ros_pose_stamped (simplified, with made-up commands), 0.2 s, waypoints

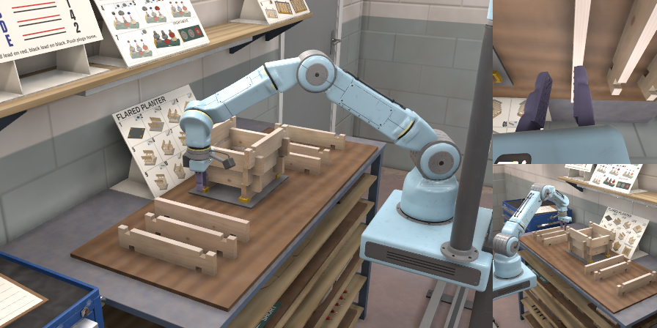R 614 319 140, 0 0 -100, -27 96 0, 27. Base. Camera -176 1486 795, 45 -81 -39, -88 -48 0
pose: {position: {x: 0.6137, y: 0.3186, z: 0.1399}, orientation: {x: -0.137, y: 0.991, z: 0.002, w: 0.000}}
gripper: {position: 0.0275}
base: {forward: 0.0000, left: 0.0000, turn_left: 0.000}

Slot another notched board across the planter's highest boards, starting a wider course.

pose: {position: {x: 0.5987, y: 0.3539, z: 0.1222}, orientation: {x: -0.056, y: 0.998, z: 0.002, w: 0.000}}
base: {forward: 0.0000, left: 0.0001, turn_left: 0.000}
